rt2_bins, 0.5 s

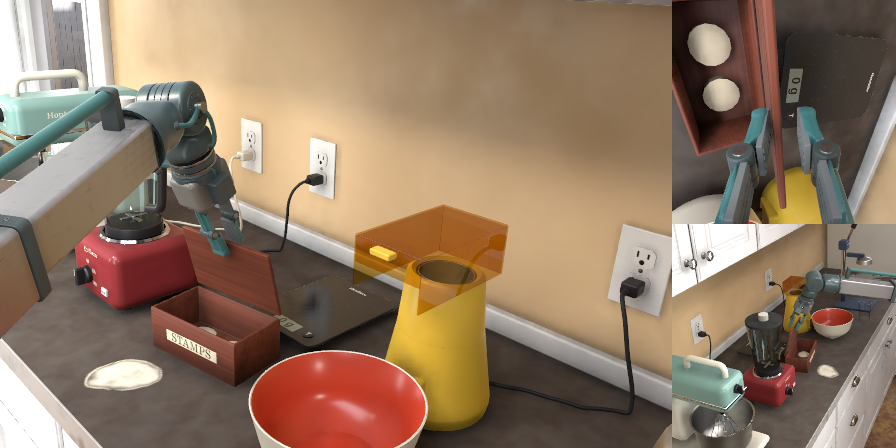R 868 459 183, 40 7 -91, 90 15 40, 20. Camera 340 -292 555, 67 66 -35, 71 -70 4

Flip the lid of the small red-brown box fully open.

0 152 132 128 122 163 128 202
